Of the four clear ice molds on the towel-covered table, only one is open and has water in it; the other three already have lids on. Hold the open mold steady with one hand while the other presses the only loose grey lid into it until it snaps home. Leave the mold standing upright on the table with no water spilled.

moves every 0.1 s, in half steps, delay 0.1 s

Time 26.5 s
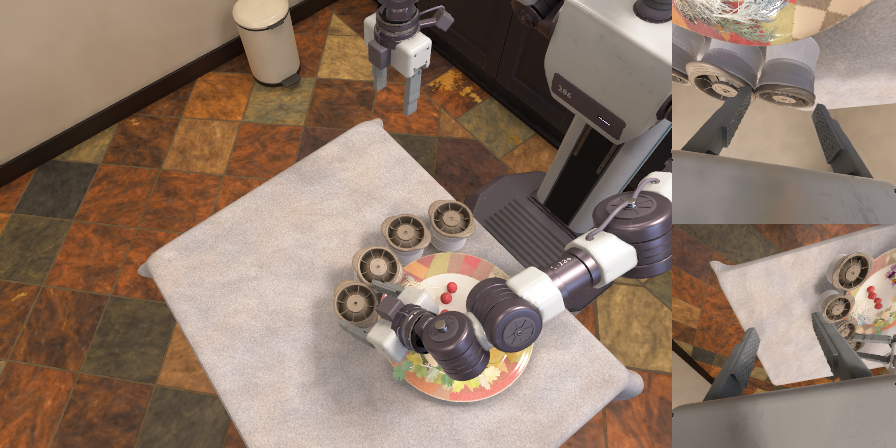C561 R509667400498600492560495420065e549602459 L489708323442565550435500424081e589662330

R467558378473490508460e436562458 L503538503
R466558377473490508460e440568451 L497538511
R465556379473492508460e444570445 L490530515
R467556380476490509467 L491518513
R469556380476490509500 L495512512
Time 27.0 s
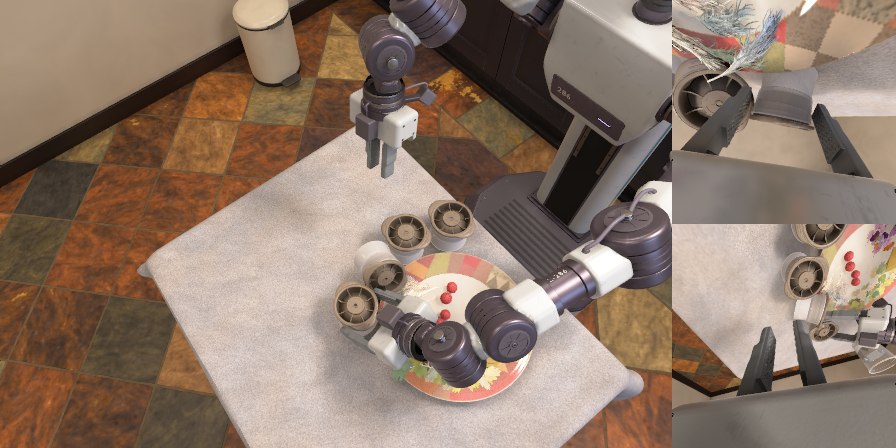C561 R499683368493595470567483428015e534619446 L488717324442564550434500425081e589666329

R469556378476490509500 L498508509500500500490
R469556378473492508500
R467556378475492507500
R468556382476492509500
R471552388478492509500
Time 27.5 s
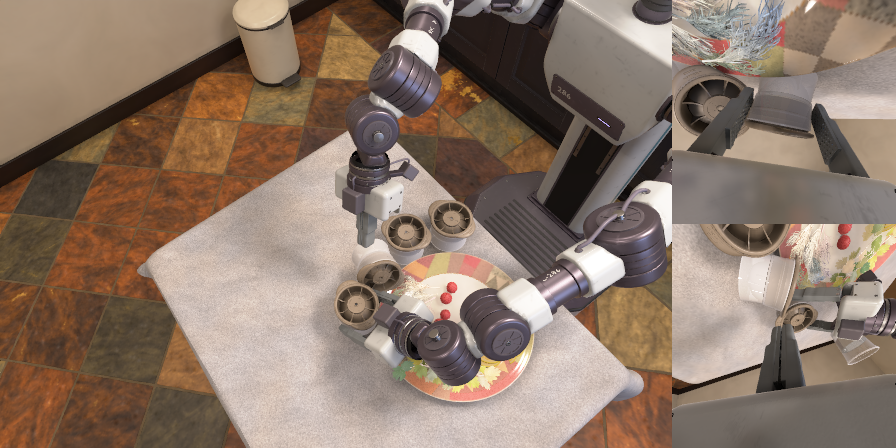C561 R492696341491588454573475436000e530633433 L487718325442564550434500424076e588668330

R476548403479492508500 L504500505500500500495
R480542423485494506500e526584426
R487530450489496505500
R494518471
R499506490
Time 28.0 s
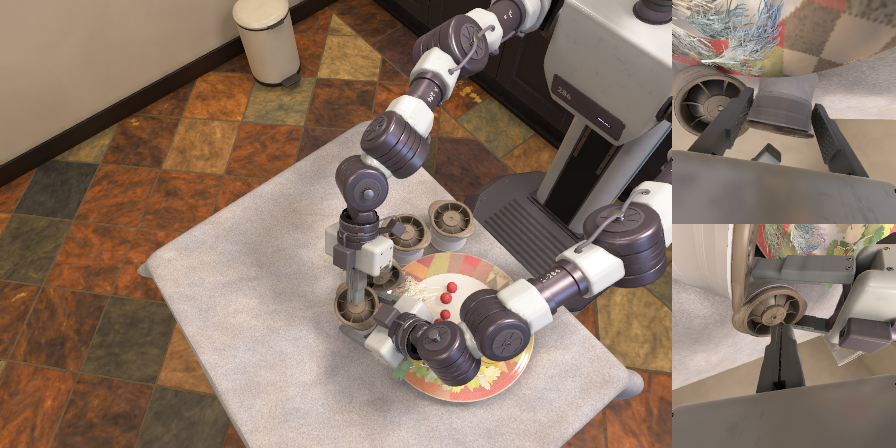C561 R487706321489582443577471444000e535651415 L487718325442564550434500425075e588668330

hold
hold
hold
hold
hold
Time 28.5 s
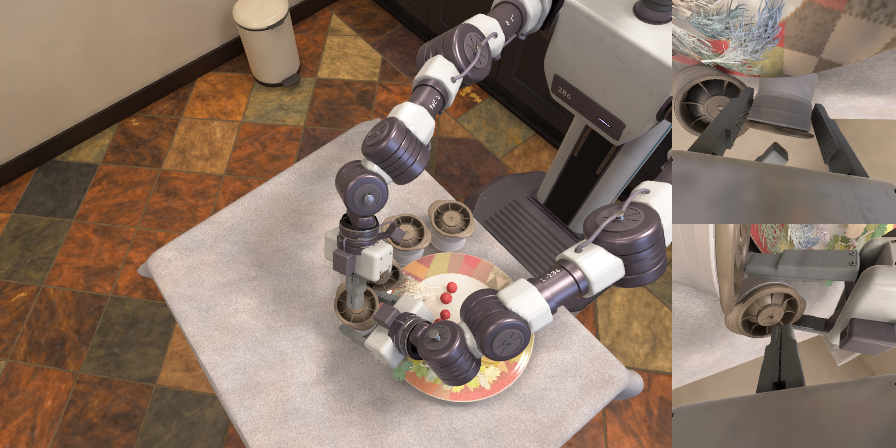C561 R487707319489581443577471444000e536654413 L487718325442564550434500425075e588668330

hold
hold
hold
R504506505498500501500
R503512503
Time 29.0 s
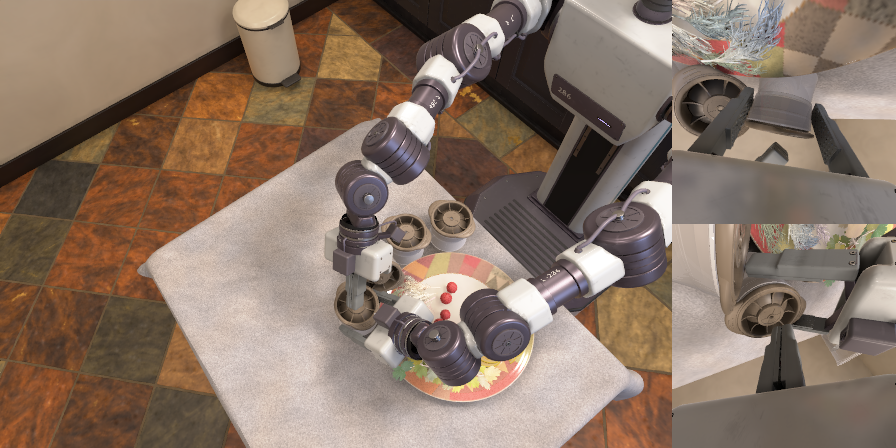C561 R487707319489581442577471444000e536654413 L487718325442564550434500425075e588668330

R503518503
R503518503
R506516505
R504514507
R502514508 L504498505
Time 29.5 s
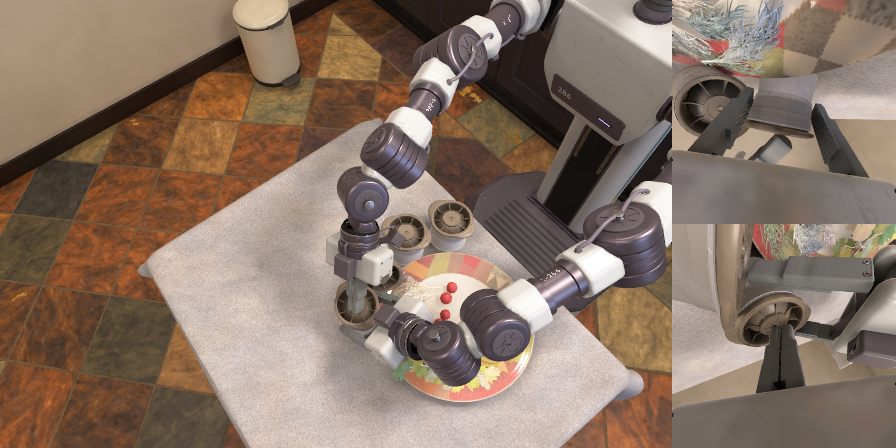C561 R487710319489580442578471444000e534655414 L487718325442564550434500424075e588668330

R502520506
R502524506
R504528505
R504530507
R504530507
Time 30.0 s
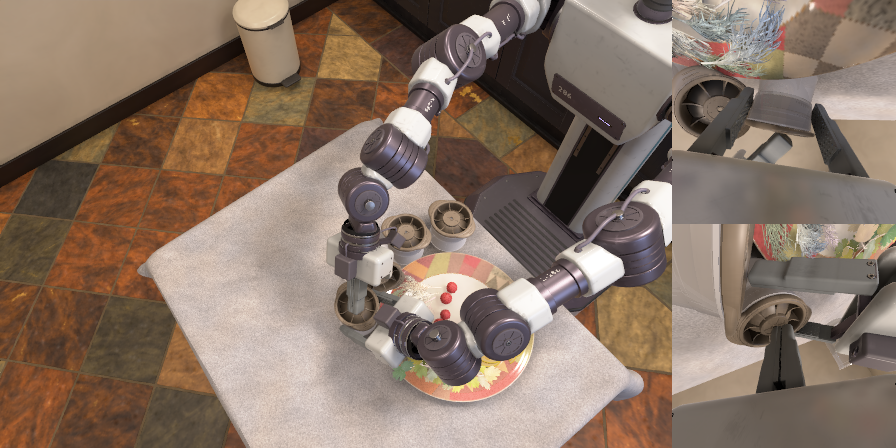C561 R487711319488580441578471445000e534656414 L487718325442565550435500424076e588668330

L501494504501502502500
R502532506
hold
hold
hold
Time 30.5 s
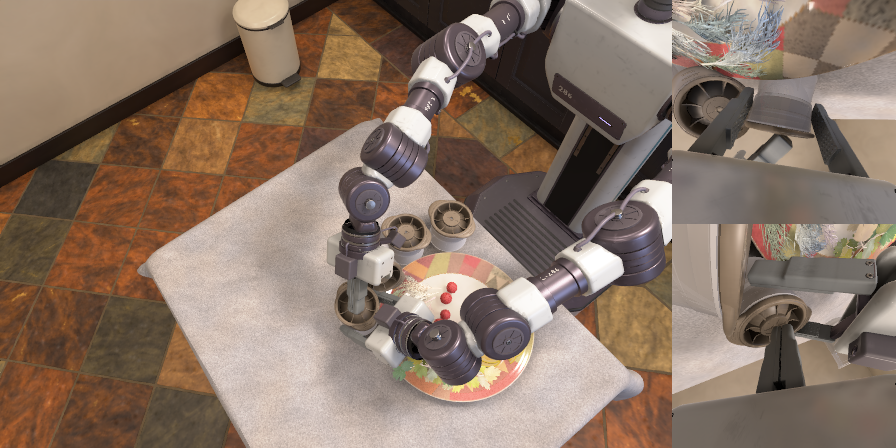C561 R487711319488580441578470445000e533656415 L487718324442565550434499425075e588669330

R503522510
R504508513
R505486517 L503496503
R509462522504498501500
R513450530508494506500
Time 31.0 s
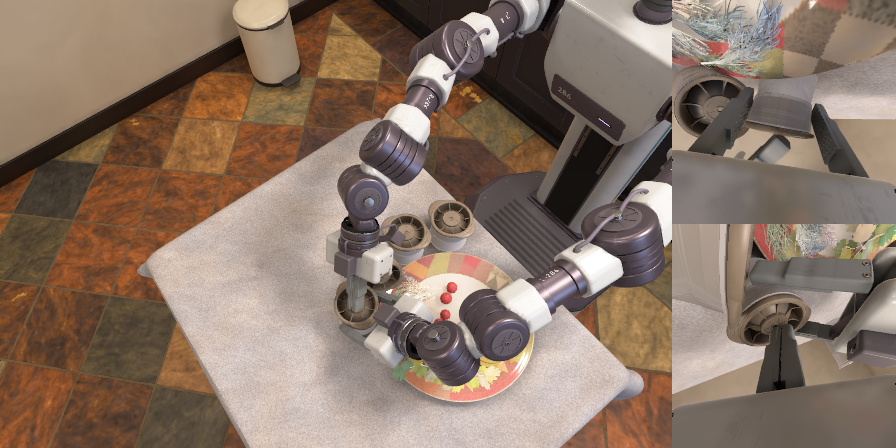C561 R487710320489581442578471444000e533654416 L487718325442564551434499425075e588668330

R516452533512490513540
R521468536518484518540
R521482538521482521540 L504498505
R521490538524480524540 L504498505
R519490538524478526540
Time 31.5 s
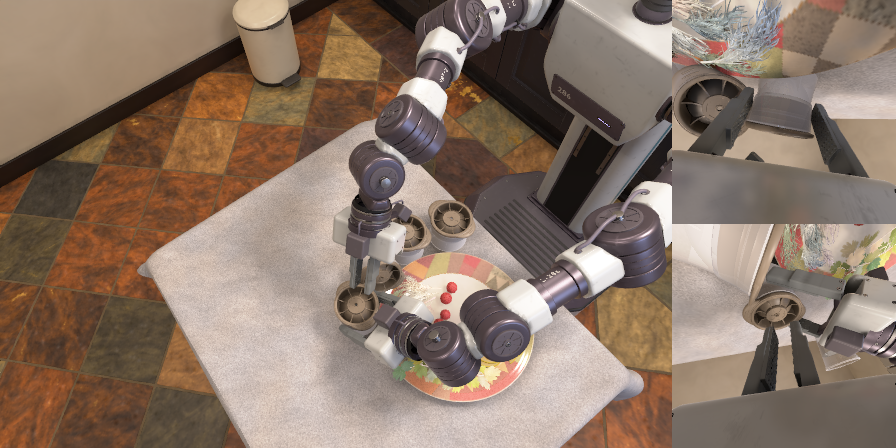C561 R491701327484586451586488451022e536643419 L487718325442564550434499425075e588668330

R521490538524478524540
R521490538524478524540
R521492536524480524540e526486488
R522496533524480526540e525494484
R526502526524478524540e525498480
